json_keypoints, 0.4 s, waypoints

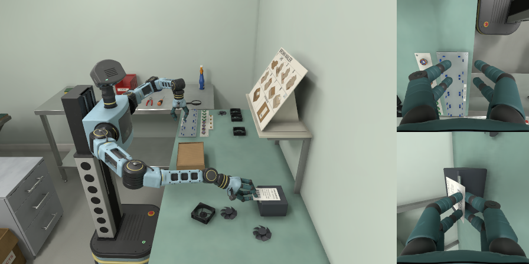R 758 -354 879, 88 3 -47, -47 -1 -88, 0, tips 18 -7 131, 19 6 132, -19 5 131, -19 -7 130. L 375 269 945, 0 0 -100, -100 -1 0, 40, tips 19 28 131, 19 -28 131, -19 -28 132, -19 28 131. Base. Camera 578 -1252 1698, -5 87 -49, 100 4 -3
{"right": {"points": [651.8, -357.0, 935.4, 762.5, -353.8, 888.1, 753.1, -354.0, 870.4], "thumb": [18.2, -6.7, 131.2], "index": [18.6, 5.6, 131.5], "middle": [-18.6, 5.4, 130.7], "ring": [-18.6, -7.4, 130.0]}, "left": {"points": [375.1, 269.1, 1065.1, 345.0, 269.1, 945.1, 404.6, 269.8, 945.0], "thumb": [19.0, 27.8, 131.2], "index": [18.6, -28.1, 131.1], "middle": [-18.6, -28.3, 131.6], "ring": [-18.6, 28.0, 131.1]}, "base": [0.0, 0.0, 0.000]}

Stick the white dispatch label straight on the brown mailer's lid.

{"right": {"points": [662.9, -356.7, 963.4, 773.5, -353.3, 915.8, 764.1, -353.6, 898.2], "thumb": [18.2, 5.1, 126.2], "index": [18.6, -11.0, 122.7], "middle": [-18.6, -9.0, 123.1], "ring": [-18.6, 6.5, 123.7]}, "left": {"points": [391.5, 263.6, 1066.1, 364.5, 253.1, 945.9, 419.8, 275.4, 946.3], "index": [18.6, -28.2, 131.0], "middle": [-18.6, -28.4, 131.5], "ring": [-18.6, 28.1, 131.1]}}
